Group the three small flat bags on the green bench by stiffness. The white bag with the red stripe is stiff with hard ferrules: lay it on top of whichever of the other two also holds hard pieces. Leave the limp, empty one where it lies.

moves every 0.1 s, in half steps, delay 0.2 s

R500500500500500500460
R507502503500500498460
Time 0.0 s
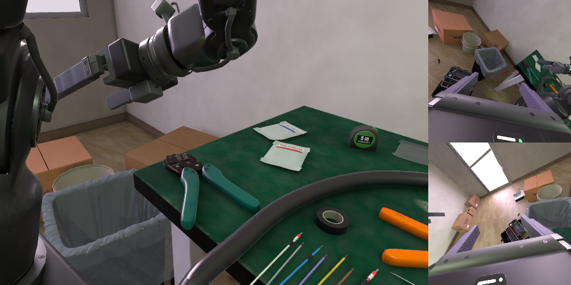C527 R449540365415547525545537582110e491455283 L355527309539561569591462482110e371449200

R515506507501500496460
R533514515505502491460
R553524523506502487460
R572532530507502481460
R585536536506502479460
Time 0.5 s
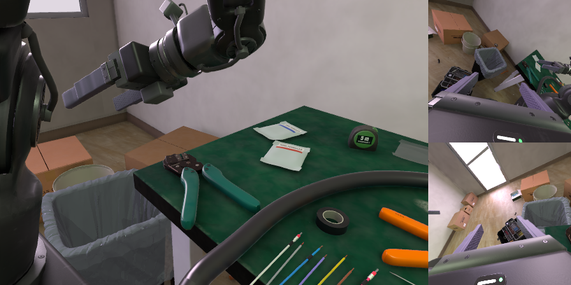C527 R454542367418550527547533582085e492455285 L355527309539561569591462482110e371449200

R590538537508502476460e516504536
R592540539507502472460e518506531
R592540539507504472500
R592540539507502470500
R594540539505500469500
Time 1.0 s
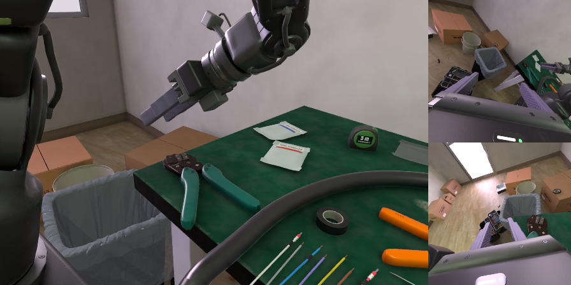C527 R479553377431565532554516583040e496456295 L355527309539561569591462481110e371449199

R594540539505500469500
R594540537504502467500
R594538537502502465500
R596534536502502463500
R598530536499502462500
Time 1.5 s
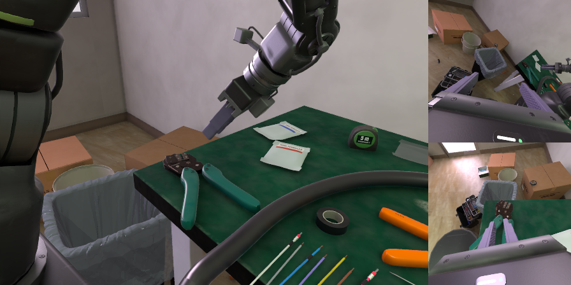C527 R505564388452580535556496583022e501458306 L356527309539561569591462482110e371449200

R597526534499502462500
R597524534500502464500
R591528533500502464500
R581534533497502462500
R564548530497504462500
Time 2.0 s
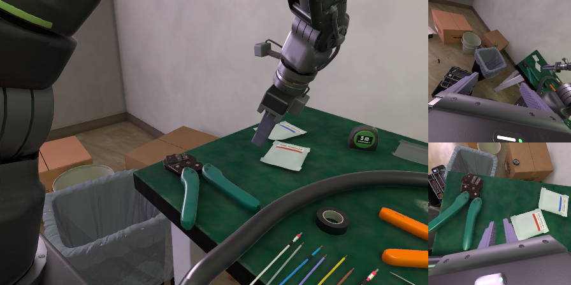C527 R532572398482592535551478583022e503462316 L356527309539561569591462482110e371449200

R544562529498504466500
R526560524499504472500
R513550518500502478500
R504536510499502484500e495510531
R499522504500502490500e497506517
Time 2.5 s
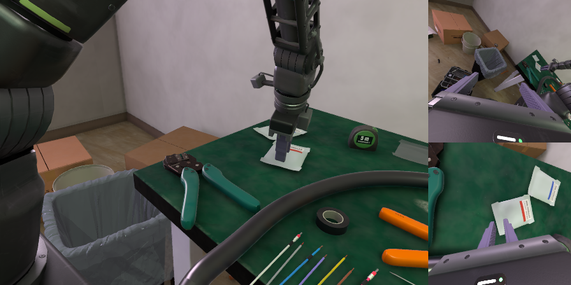C527 R546587406511594533545465583022e505467328 L356527309539561569591462482110e371449199

R498508502
R500502500500500498500
hold
hold
hold
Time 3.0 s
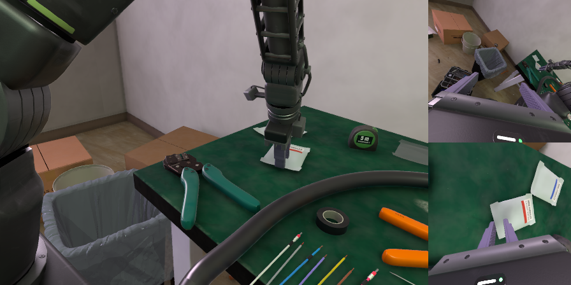C527 R547592407517593533543463582022e504469333 L356527309539561569591462482110e371449200

hold
hold
R497498496
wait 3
R498494500500506500500
R496490503500512500500
R493486507500520500500e482490513
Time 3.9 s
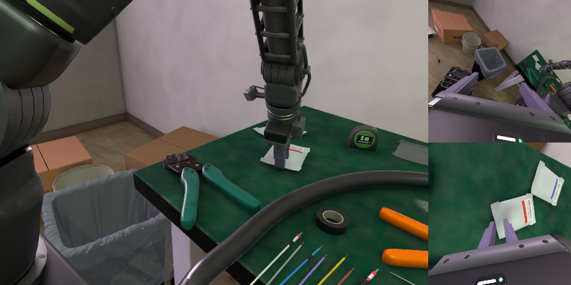C527 R547592407517593533543463582022e504468333 L356527309539561568591462482110e371449200

R493482507500530500500e476488516
R493476509500534500500e471486519
R492476512500536500500e475488519
R492476512500536500500e480492516
R492478510500536500500e486496511
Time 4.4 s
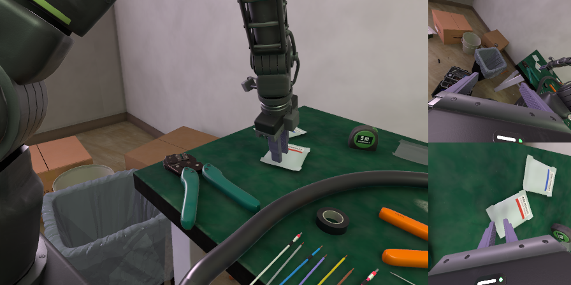C527 R545588409524593528560463571022e498465337 L356527309539561569591462482110e371449199

R492480510500536500500e491500508
R492480510500536500500e497504507
R490482510500538500500e503506508
R492484510500538498500e508510509
R492486510500536500500
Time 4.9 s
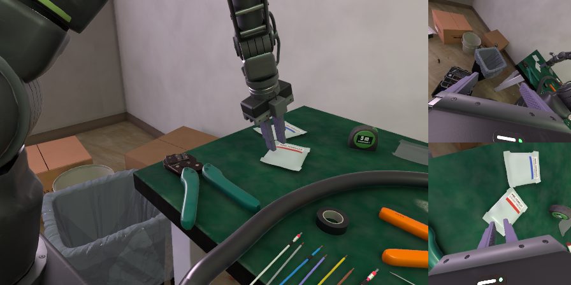C527 R543582412532593518581463546022e495465340 L355527309539561568591462482110e371449199

R492488510500536500500e486508525
R493488507500528502500e480504528
R496490503500514502500e490502514
Re499502504
hold
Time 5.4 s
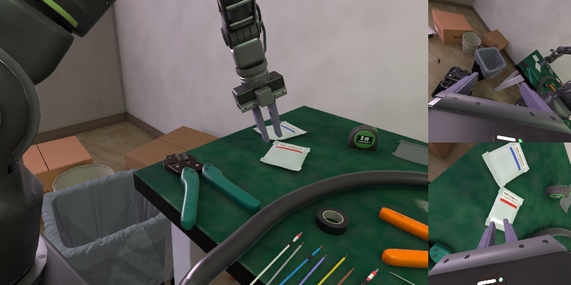C527 R541579415536593507591463517022e493467345 L355527309539561568591462482110e371449199

hold
R500500498500494500500
R501502496500486500500
R503504491500478500500e511496482
R504508487500470500500e518496475
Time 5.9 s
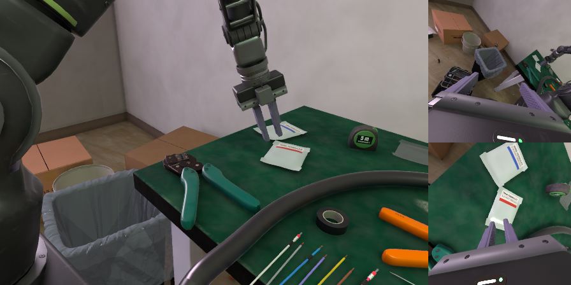C527 R541579415536593507592464517022e493467345 L355527309539561568591462482110e371449200

R506510487500466500500e521496470
R504510487502464500500e523498468
R504510487502464500500e519498470
R504512487500464500500
R504514487500464500500
